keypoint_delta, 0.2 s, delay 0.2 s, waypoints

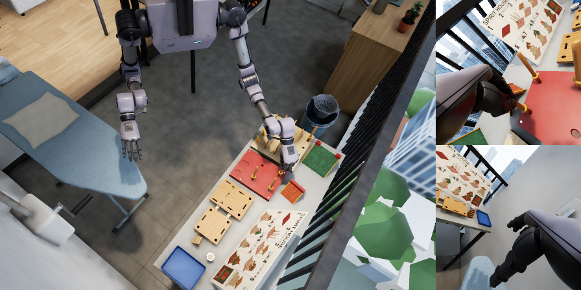R -299 1122 643, 0 91 -41, 32 -39 -86, 96, tips 15 -12 123, 26 105 124, 5 106 125, -16 106 122, -40 102 103. L 409 1265 661, 5 100 -5, -26 6 96, 4, tips 18 -41 124, 22 -60 125, 5 -60 125, -11 -40 66, -27 -38 60. Base. Camera 1381, 5 85 52, 100 -6 0

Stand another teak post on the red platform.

R500500499499499502501501502t500500500i500500500m500500500r500500500l500500500 L500503500499499505501499496t500502500i500498500m500498500r500500500l500500500 B500500500
